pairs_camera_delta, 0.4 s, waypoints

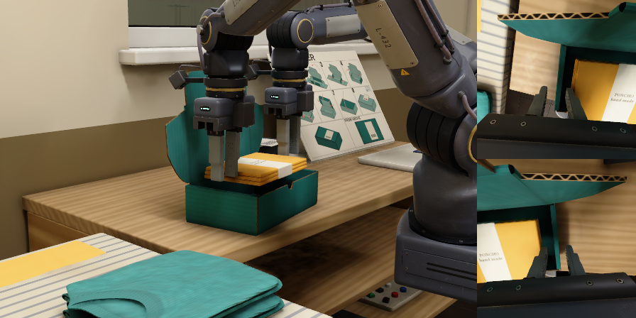R 96 -19 1205, 0 98 21, 53 -18 83, 30. L -23 20 1017, -2 98 19, 53 -15 84, 31. Base. Camera 326, 1 -98 -20

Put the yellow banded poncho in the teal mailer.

R: position x=-11 y=+49 z=+12 rotation rx=-0.7 ry=-0.3 rz=+0.5 grip=+1 | L: position x=-6 y=+49 z=+18 rotation rx=+0.5 ry=+0.3 rz=-0.4 grip=+1 | base forward=+0 left=+0 turn_left=+0.0
